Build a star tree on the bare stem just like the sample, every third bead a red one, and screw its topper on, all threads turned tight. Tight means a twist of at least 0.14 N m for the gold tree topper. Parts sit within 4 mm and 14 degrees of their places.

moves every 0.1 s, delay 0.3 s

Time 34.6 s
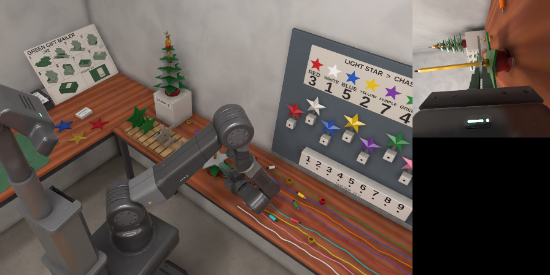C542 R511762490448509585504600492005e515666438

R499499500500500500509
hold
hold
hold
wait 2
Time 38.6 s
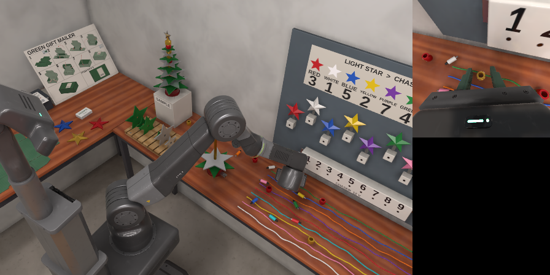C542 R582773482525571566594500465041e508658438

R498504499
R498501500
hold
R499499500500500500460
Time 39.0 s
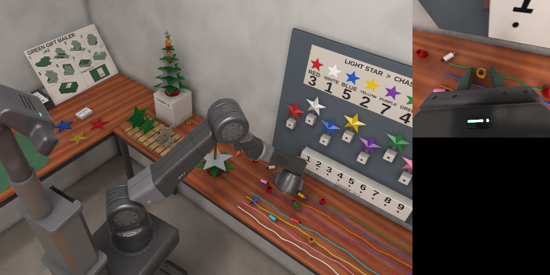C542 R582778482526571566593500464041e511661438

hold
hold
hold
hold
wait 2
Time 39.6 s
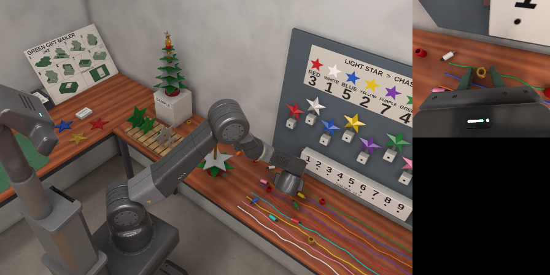C542 R582779482525571566593500464041e511661438

hold
R498491500
R496481500500499500500
R489471502500495500500
R480464505500490500500
R469458508501486500500
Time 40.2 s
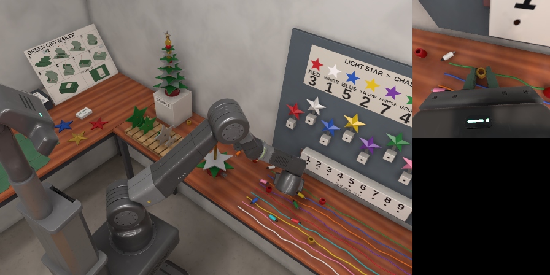C542 R582778482525571566593500464022e510660438

R461454510501484500500
R456454511500483500500
R454454511500482500500
R453455511501482501500
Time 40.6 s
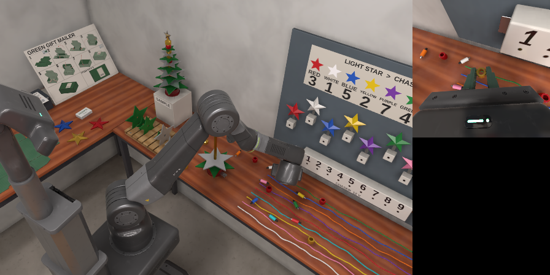C542 R574763484517570569597500476022e502651437

R452456511501483501500
R451456511501484500500
R451457511500483500500
R451457511500483500500
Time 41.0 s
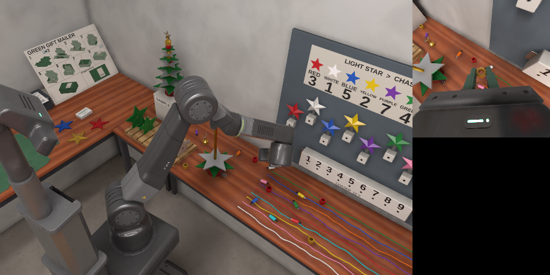C542 R555744489500570571600500501022e486639436

R451458511501483501500
R448459511501482501500
R448462510501481500500
R451470509500480500500
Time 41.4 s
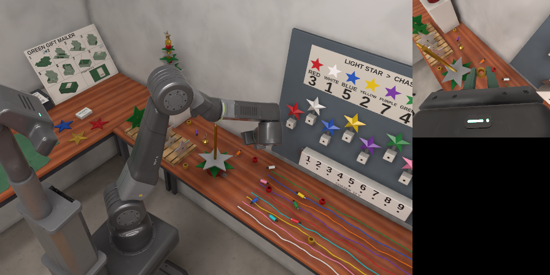C542 R535726494483570569597499524022e470631434

R456480509499481500500
R467494507499485500500
R478504504499490500500
R489508502500494500500
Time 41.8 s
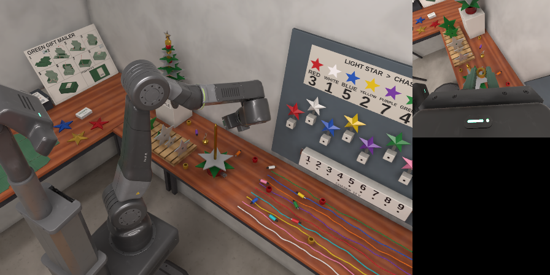C542 R514710498465570563587499549022e456626432

R496506501500498500500
R499504500
hold
hold
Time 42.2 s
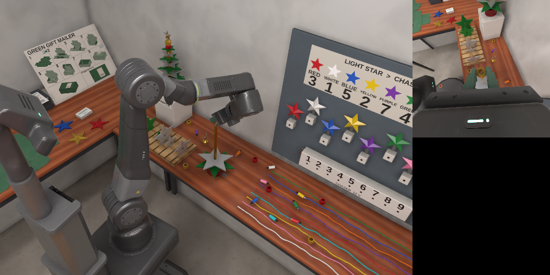C542 R504710500456571555578500563022e454625433

hold
R499503499
R500508499
R500511499
R500511500
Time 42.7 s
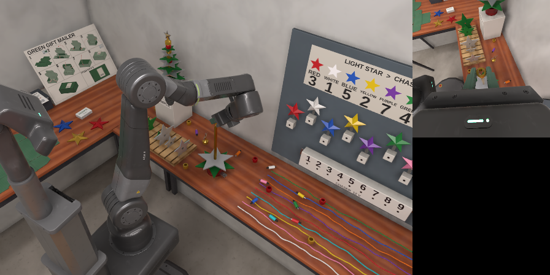C542 R504712500455571555578500563022e454626434

R499514500
R499520500
R499532499
R499543499
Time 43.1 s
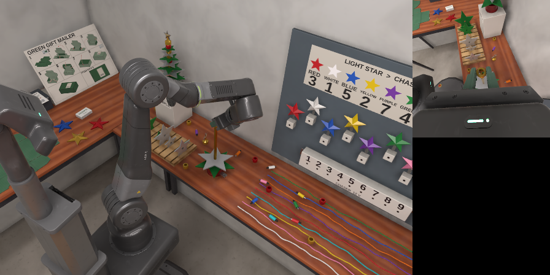C542 R504716500455571555578500563022e456626435

R499550500
R500552500
R500551500
R499548499
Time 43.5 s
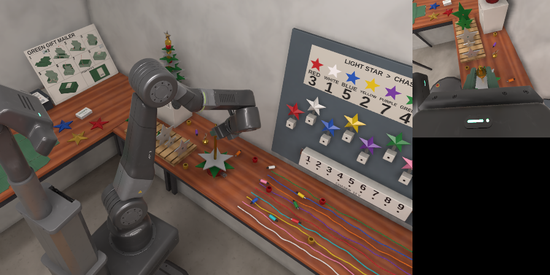C542 R504729500455570555578500563022e463629439

R499539499499500500500
R499528499
R499517499
R498509499
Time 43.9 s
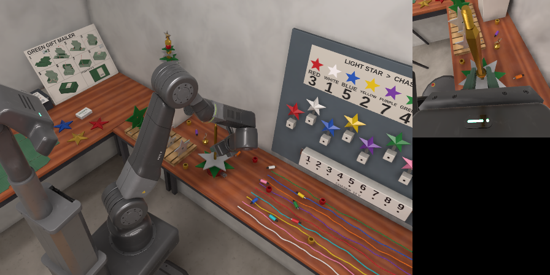C542 R504751500455570555578500563022e476636447

hold
R499501500
hold
hold
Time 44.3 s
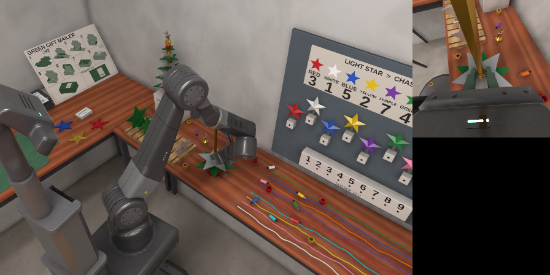C542 R504760500455571555578501563022e481640450

R499498499500500500511
hold
hold
R499500500
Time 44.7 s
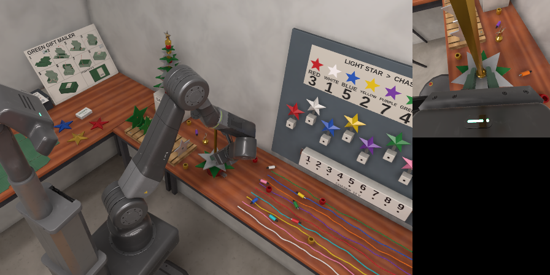C542 R504761500455571555578501563022e482640450

hold
hold
hold
hold
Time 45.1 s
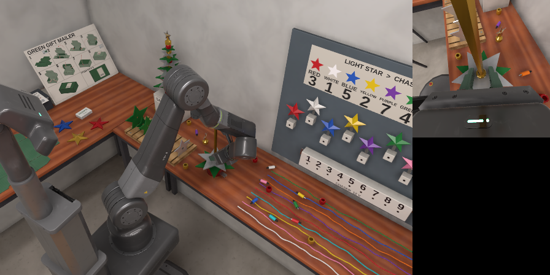C542 R504760500455571555578501563033e481640450

R503493494
R506485488500500499500
R506479479499498495500
R501476473497495490500
R484476473495489484500
R465477478494482480500
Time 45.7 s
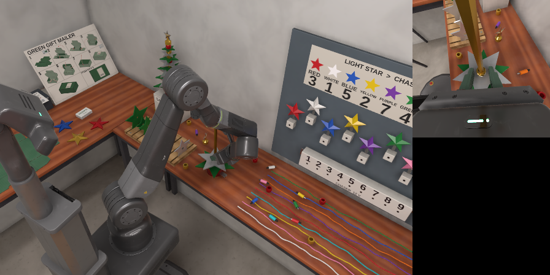C542 R506758498455571554578500563033e480639448

R449481492494476481500
R442484506494473484500
R442487518495472488500
R445488527496472491490
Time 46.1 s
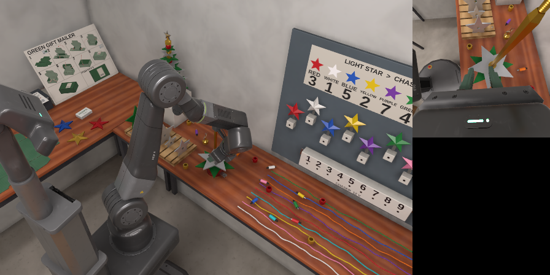C542 R500748487464582544566489575033e463629440

R449491534496473493500
R451493539496475495487
R454494543497477496500
R456495546498478496500
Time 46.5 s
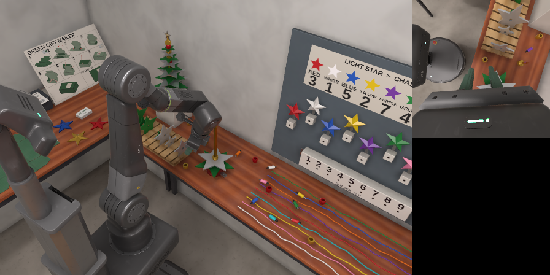C542 R476742494468592523528486595033e443624436

R458496548499479495500
R459497549499480495500
R461497550500481495500
R462498550501482495500
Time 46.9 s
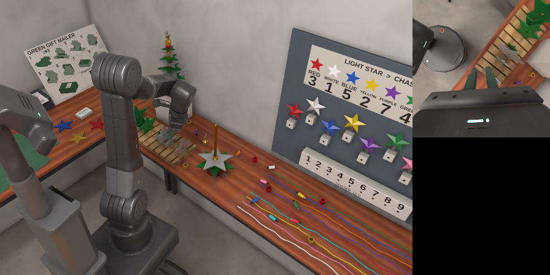C542 R456739512470595507492490599020e438625444

R462499551503483494500
R462501551503483493500
R462502551503482493500
R464504551503482493500
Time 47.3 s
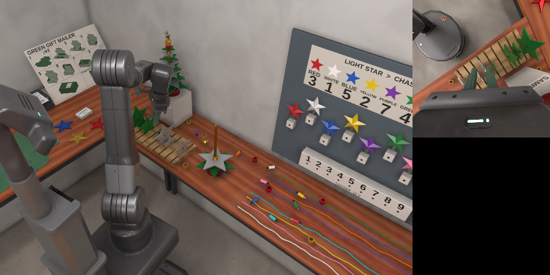C542 R439738533478598499463493593020e432629459

R467506547504483492500
R471509541503484492500
R479511530502487494500
R488513519502492496500
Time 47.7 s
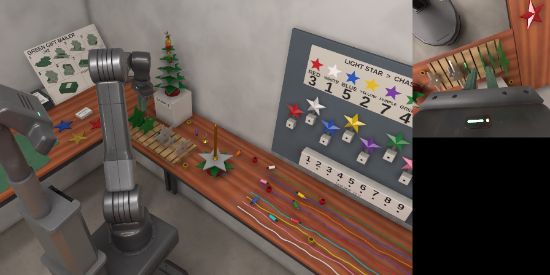C542 R423739555489599498439495579020e423638474

R495510508502496498500
R498507502
R500503500
R500501499500500500500
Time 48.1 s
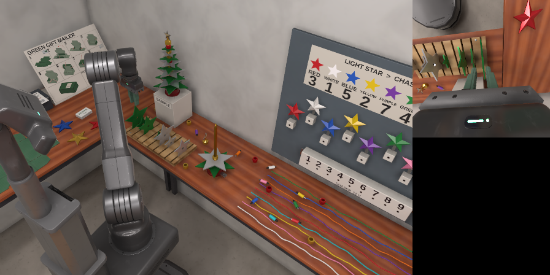C542 R413744569499600499425500566020e415646485

hold
hold
hold
hold
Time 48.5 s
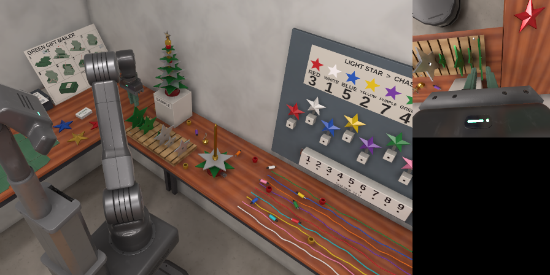C542 R413746570500600500424500565020e415647486

R502498498
hold
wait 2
R501507498
R501515498
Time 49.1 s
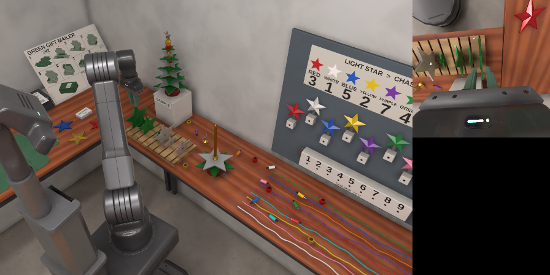C542 R413746570500600500424500565020e415647486

R501520499
R500519500
R500514499
R500507499
